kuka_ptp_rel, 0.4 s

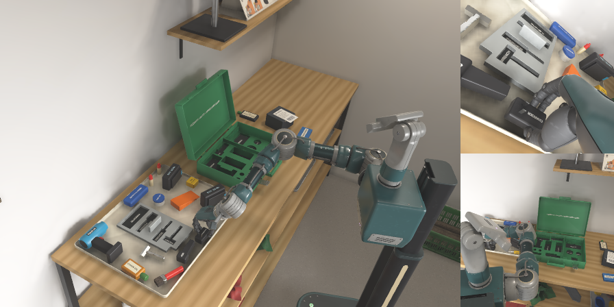R joints 92 10 -111 75 58 -73 100, 658 32 33, 1 0 -100, 92 -39 1, 29, tips 15 24 124, 24 68 125, 6 68 125, -10 40 64, -21 39 58. Torso joints 624. Base. Camera 491 1090 1284, 7 -78 -62, -99 -14 7

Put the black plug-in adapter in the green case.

PTP_REL {A1 5.30, A2 4.83, A3 3.28, A4 5.70, A5 4.25, A6 -3.30, A7 -3.50}
GRIP(13.3)
SET_thumb({thumb_x 0.0, thumb_y 4.8, thumb_z -1.1})
SET_index({index_x -1.0, index_y -3.0, index_z -0.3})
SET_middle({middle_x 0.2, middle_y -4.0, middle_z -1.4})
SET_ring({ring_x 0.1, ring_y -0.1, ring_z -3.3})
SET_little({little_x -0.4, little_y 0.6, little_z -2.5})
